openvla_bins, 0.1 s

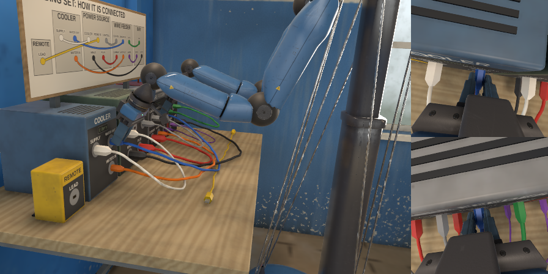R -181 -106 1425, -53 79 31, 18 -25 95, 19. L -262 6 997, -53 79 31, 20 -24 95, 19. Base. Camera 427, 5 -96 -26

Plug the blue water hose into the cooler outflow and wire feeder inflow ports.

128 128 128 128 128 128 88 128 128 128 128 128 128 88 128 128 128
